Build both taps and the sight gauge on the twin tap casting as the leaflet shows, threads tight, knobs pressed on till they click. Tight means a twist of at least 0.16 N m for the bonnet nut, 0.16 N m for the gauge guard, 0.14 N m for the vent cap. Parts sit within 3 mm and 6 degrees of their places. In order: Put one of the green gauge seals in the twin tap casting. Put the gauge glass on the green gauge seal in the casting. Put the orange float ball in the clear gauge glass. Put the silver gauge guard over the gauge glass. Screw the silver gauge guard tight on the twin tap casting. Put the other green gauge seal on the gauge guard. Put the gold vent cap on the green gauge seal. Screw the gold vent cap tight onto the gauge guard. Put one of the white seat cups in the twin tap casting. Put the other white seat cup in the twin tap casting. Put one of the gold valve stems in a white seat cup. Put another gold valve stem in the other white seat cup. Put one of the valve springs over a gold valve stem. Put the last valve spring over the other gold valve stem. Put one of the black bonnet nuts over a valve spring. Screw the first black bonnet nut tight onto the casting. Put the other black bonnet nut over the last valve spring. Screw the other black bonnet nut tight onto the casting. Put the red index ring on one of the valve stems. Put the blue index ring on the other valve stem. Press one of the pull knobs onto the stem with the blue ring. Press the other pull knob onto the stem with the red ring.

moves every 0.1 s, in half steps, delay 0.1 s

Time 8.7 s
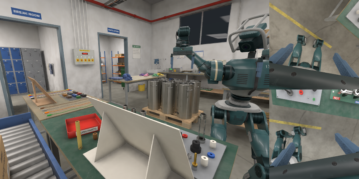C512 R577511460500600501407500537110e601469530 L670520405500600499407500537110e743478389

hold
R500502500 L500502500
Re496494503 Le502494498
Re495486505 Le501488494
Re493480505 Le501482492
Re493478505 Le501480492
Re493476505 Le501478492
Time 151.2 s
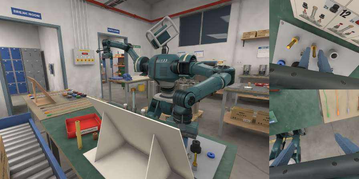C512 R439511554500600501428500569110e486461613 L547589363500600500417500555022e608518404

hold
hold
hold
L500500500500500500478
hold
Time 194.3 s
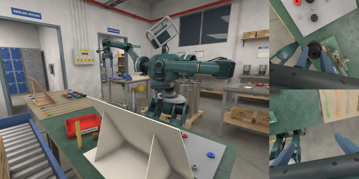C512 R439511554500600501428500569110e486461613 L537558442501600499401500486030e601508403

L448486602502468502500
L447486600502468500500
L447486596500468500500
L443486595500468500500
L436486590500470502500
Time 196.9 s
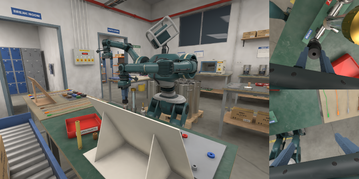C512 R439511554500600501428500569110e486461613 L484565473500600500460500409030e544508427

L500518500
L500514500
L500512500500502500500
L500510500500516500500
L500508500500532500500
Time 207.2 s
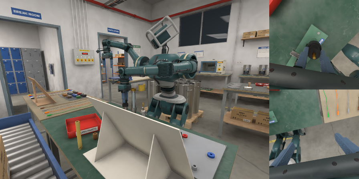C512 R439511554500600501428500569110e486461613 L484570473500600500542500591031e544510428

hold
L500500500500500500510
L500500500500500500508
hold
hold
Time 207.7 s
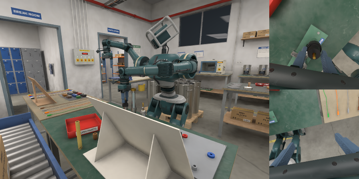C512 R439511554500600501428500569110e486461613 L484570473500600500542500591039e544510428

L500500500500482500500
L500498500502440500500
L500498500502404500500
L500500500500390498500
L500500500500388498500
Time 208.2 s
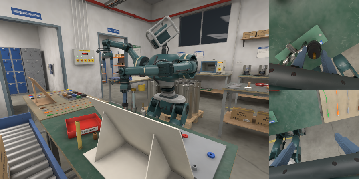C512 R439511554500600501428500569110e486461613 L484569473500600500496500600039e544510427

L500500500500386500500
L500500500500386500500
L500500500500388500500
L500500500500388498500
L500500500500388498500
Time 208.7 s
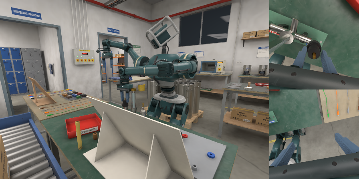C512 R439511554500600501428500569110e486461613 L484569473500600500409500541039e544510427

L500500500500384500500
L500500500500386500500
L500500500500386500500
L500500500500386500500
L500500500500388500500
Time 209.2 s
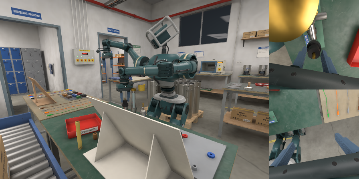C512 R439511554500600501428500569110e486461613 L484569473500600500418500443039e544510427

L500500500502388500500
L500500500500386500500
L500500500500386498500
L500500502500388498500
L500500500500388500500
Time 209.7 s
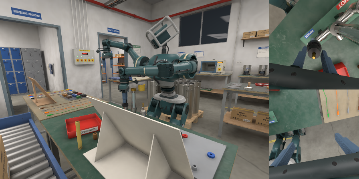C512 R439511554500600501428500569110e486461613 L484569473500600500495500400039e544511427

L500500500500386500500
L500498500500386500500
L500498500500386498500
L500500500500386498500
L500500500500386500500
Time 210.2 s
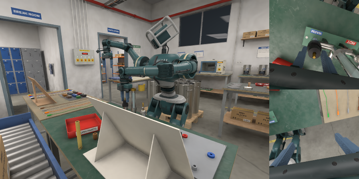C512 R439511554500600501428500569110e486461613 L484569473500600500582500443039e544511427

L500500500500386500500
L500500500500386500500
L500500500502386498500
L500500500502404498500
L500500500500446500500
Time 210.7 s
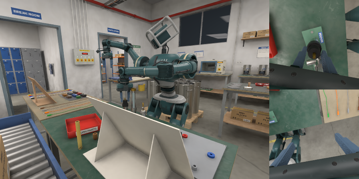C512 R439511554500600501428500569110e486461613 L484569473500600500592500539039e544512427

hold
hold
L500500498500500500481
hold
hold
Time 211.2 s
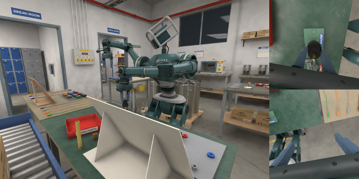C512 R439511554500600501428500569110e486461613 L484569473500600500585500553032e544512427

hold
L500500500500518500500
L500500500500560500500
L500500500500596500500
L500500500500610500500
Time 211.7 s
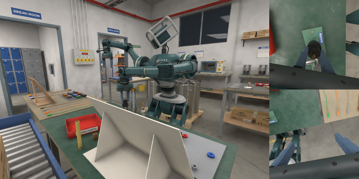C512 R439511554500600501428500569110e486461613 L484569473500600500598500518031e544512427

L500500500500612502500
L500500500500612502500
L500500500500614502500
L500500500500614502500
L498500500500612502500
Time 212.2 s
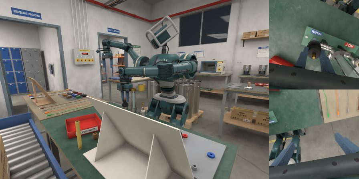C512 R439511554500600501428500569110e486461613 L485569473501600500574499433031e544511428

L498500500500612502500
L498500500500614502500
L498500500502614502500
L498500500502614502500
L498500500502614502500
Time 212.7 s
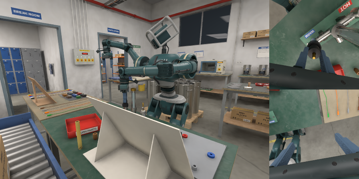C512 R439511554500600501428500569110e486461613 L485569473501600499472499404031e543511428

L498500500502612502500
L498500500502614502500
L498500500502614502500
L498500500502612502500
L498500500502614502500
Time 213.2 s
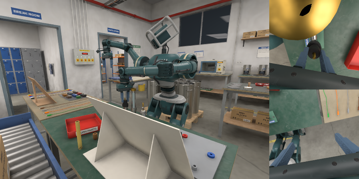C512 R439511554500600501428500569110e486461613 L485569473500600499404500473031e544510427

L500500500502612500500
L500500500500612500500
L500500500500612502500
L500500500500614502500
L500500500500612502500
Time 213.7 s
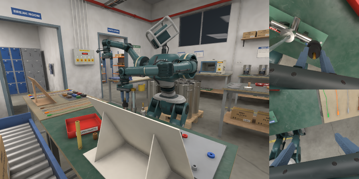C512 R439511554500600501428500569110e486461613 L484569473500600500420500559031e544510427

L500500500500614502500
L500500500500614502500
L500498500500612502500
L500498500502614500500
L500498500502598500500
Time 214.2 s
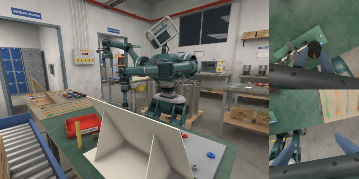C512 R439511554500600501428500569110e486461613 L484570473500600500507500600031e544510427

L500498500500556500500
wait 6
L500496500
hold
hold
L500496500500500500510
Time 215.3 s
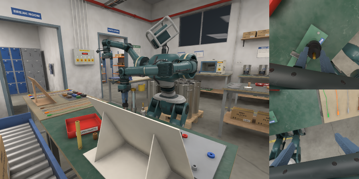C512 R439511554500600501428500569110e486461613 L484570473500600499541500591031e544510428

L500496500502500500508
hold
L500502500500500500500
L500502500500484500500
L500500500500442500500
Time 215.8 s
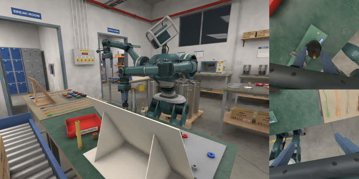C512 R439511554500600501428500569110e486461613 L484569473500600500541500591039e544510427

L500500500500406500500
L500500500500390500500
L500500500500386498500
L500500500500386498500
L500500500500388500500
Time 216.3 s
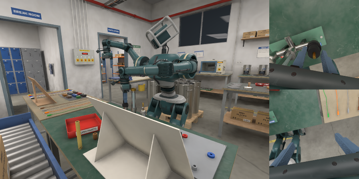C512 R439511554500600501428500569110e486461613 L484569473500600500466500594039e544510427

L500500500500388500500
L500500500500386500500
L500500500500386500500
L500500500500388500500
L500500500502388500500
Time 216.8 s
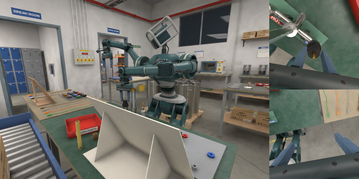C512 R439511554500600501428500569110e486461613 L484569473500600499401500511039e544510427

L500500500502388498500
L502500500500386498500
L500500500500386500500
L500500500500388500500
L500500500500388500500
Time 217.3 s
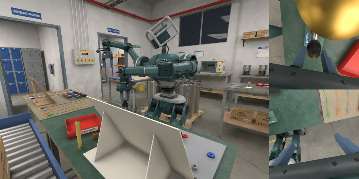C512 R439511554500600501428500569110e486461613 L484569473500600500438500421039e544510427

L500500500500386498500
L500500500500386498500
L500498500500386500500
L500498500500388500500
L500500500500388500500
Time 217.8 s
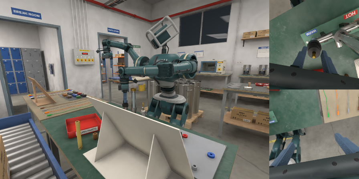C512 R439511554500600501428500569110e486461613 L484569473500600500525500403039e544511427

L500500500500386498500
L500500500500388498500
L500500500500388500500
L500500500500388500500
L500500500502386500500
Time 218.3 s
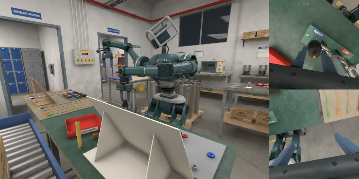C512 R439511554500600501428500569110e486461613 L484569473500600500598500479039e544511427

L500500500502386498500
L500500500500402498500
L500500500500446500500
L500500500500482500500
hold
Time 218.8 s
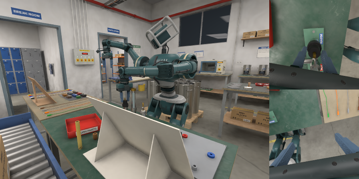C512 R439511554500600501428500569110e486461613 L484569473500600500585500552039e544512427

L500500500500502500481
hold
L500500500500500500500
hold
hold
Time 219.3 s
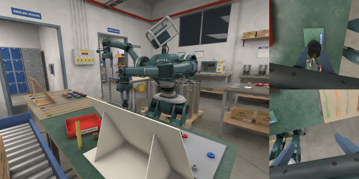C512 R439511554500600501428500569110e486461613 L484569473500600500585500552031e544512427

hold
L500500500500516500500
L500500500500556500500
L500500500500592500500
L500500500500606502500
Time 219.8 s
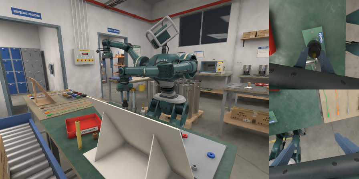C512 R439511554500600501428500569110e486461613 L484569473500600500596500528031e544512427

L500500500500608502500
L500500500500608502500
L500500500500608502500
L500500500500610502500
L500500500500608502500
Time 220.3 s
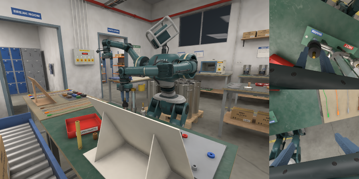C512 R439511554500600501428500569110e486461613 L485569473501600500578499437031e544511428

L500500500501610504500
L500500500503610504500
L500500500502608502500
L500500500502608502500
L500500500502610502500
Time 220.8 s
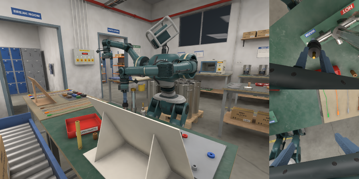C512 R439511554500600501428500569110e486461613 L484569473500600499481499402031e544511427

L500500500502608500500
L500500500500610500500
L500500500500610500500
L500500500502610500500
L500498500500608500500
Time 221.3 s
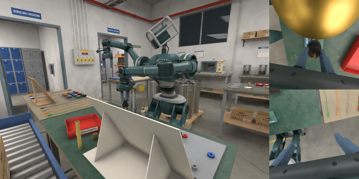C512 R439511554500600501428500569110e486461613 L484569473500600500412500452031e544510427

L500498500500608500500
L500498500500608500500
L500498500500608502500
L500498500500610502500
L500498500500610502500
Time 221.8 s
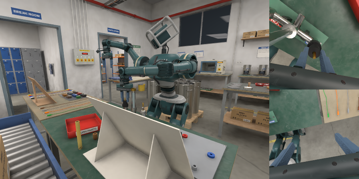C512 R439511554500600501428500569110e486461613 L484569473500600500416500554031e544510427

L500498500500594502500
L500498500500554500500
L500500500500520500500
hold
hold
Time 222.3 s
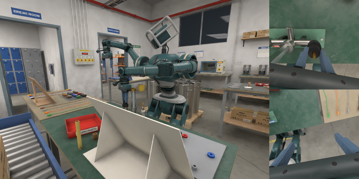C512 R439511554500600501428500569110e486461613 L484569473500600500445500583031e544510427

hold
hold
hold
L500502500
hold
hold
L500502500500502500510
L500502500500502500509
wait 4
L500476500
